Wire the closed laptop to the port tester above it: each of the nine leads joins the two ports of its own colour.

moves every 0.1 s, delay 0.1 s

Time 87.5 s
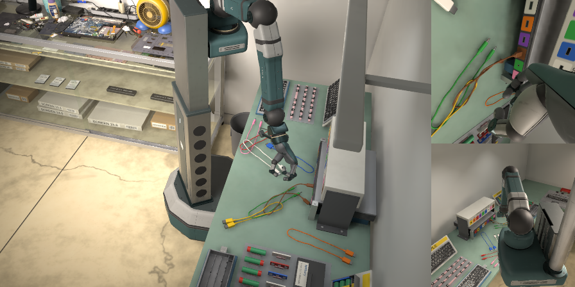C544 R561786501462564433592536483011t518528606i517566608m506543574e541661575

R493512495510527480500
R494511494509527480500
R493512494509528480500
R493512494509528480500
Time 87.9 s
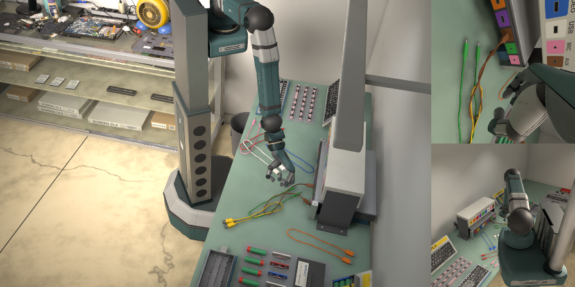C544 R558793500464586464583512445011t518528606i517566608m506543574e538666573

R492512495509528481500
R491512495508528481500
R491513495507528481500
R492513495507528482500
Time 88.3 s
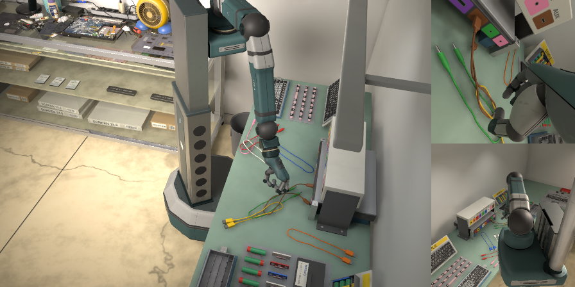C544 R555799498480597488555501417011t518528606i517566608m506543574e534671571

R492511496506524484500
R494508498504519488500
R496505499502511493500
hold
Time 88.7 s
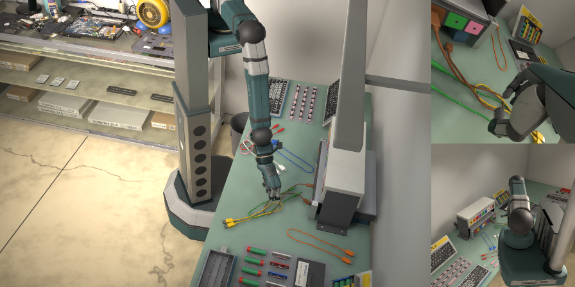C544 R553803498496600498530500405011t518528606i517566608m506543574e532675569

R500499500500500500500
R500499500
R501501500
R507506502500500499500
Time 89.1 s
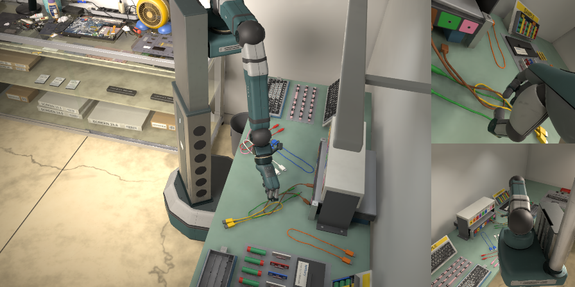C544 R553803497496600498530500405011t518528606i517566608m506543574e532675569

R513510505
R515512506501499499500
R513513505501499499500
R508512503500500499500
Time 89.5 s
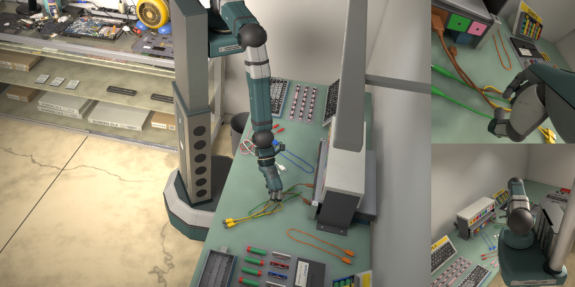C544 R558807499497600499531500405011t518528606i517566608m506543574e535679570

R504510502
R502505501
hold
R500500500
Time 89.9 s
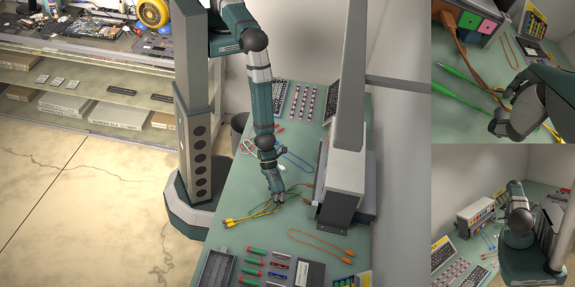C544 R560810500498600499531500405011t518528606i517566608m506543574e535682570

hold
Rt500504500i501495500
hold
Rt500504500i501495500
Ri500495500
Rt500502500i500495500
